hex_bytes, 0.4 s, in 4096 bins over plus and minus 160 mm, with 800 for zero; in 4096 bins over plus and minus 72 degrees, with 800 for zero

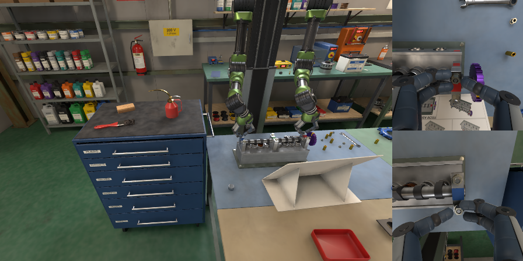R 260 644 899, -1 100 0, -99 -1 -11, 12, tips 0 -16 128, 12 12 131, -12 16 131. L 633 643 919, -1 100 1, 100 1 -3, 13, tips 0 14 129, 12 -18 131, -12 -14 130. Base. Camera 802, -1 56 83, 100 2 0

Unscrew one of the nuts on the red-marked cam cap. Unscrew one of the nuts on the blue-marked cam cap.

82B8138017F87F9D73EC480081780C8007D17F18007C47F37CB7E5807803808D8DE6D8007D48008008447F3800826807800800800
